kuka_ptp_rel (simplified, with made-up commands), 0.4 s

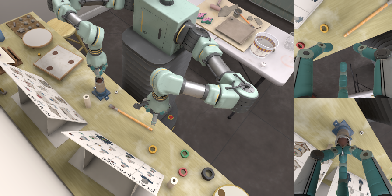R joints 100 23 -92 114 -115 107 127, 417 -55 169, 0 0 -100, -33 94 0, 3, tips 0 -11 146, 8 4 146, -8 5 147. L joints 109 62 -98 122 -115 114 -63, 401 301 194, 0 0 -100, 8 -100 0, 52, tips 0 34 147, 29 -17 147, -30 -17 147. Torso joints 366. Base. Camera 807 523 989, -46 -32 -83, -68 73 10

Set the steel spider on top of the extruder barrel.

R: PTP_REL {A1 -0.79, A2 -0.34, A3 -0.40, A4 -0.12, A5 -0.69, A6 -0.52, A7 0.43}
R: GRIP(0.0)
L: PTP_REL {A1 -0.01, A2 0.06, A3 -0.02, A4 -0.03, A5 0.00, A6 -0.02, A7 -0.08}
L: GRIP(52.0)
